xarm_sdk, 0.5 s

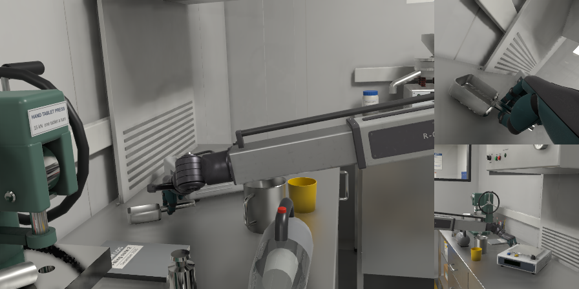R 602 -621 878, -1 -39 -92, -25 -89 38, 11, tips 15 35 121, 24 62 123, 6 61 122, -8 28 66, -17 31 57. Camera 1062 494 1315, -48 -85 -22, -86 50 -6
arm.set_servo_cartesian([601.8, -620.7, 877.8, 157.7, -5.2, -13.6])
arm.set_gripper_position(105)
arm.move_thumb(15.2, 35.0, 121.4)
arm.move_index(23.7, 61.6, 122.6)
arm.move_middle(5.6, 61.3, 122.4)
arm.move_ring(-7.9, 28.2, 65.5)
arm.move_little(-17.0, 31.0, 57.1)

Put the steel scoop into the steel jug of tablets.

arm.set_servo_cartesian([586.7, -567.6, 877.1, 157.5, -4.9, -7.6])
arm.set_gripper_position(0)
arm.move_thumb(17.2, 52.8, 114.2)
arm.move_index(22.3, 51.5, 119.6)
arm.move_middle(5.4, 52.4, 118.6)
arm.move_ring(-7.9, 29.2, 62.5)
arm.move_little(-16.6, 31.4, 57.5)
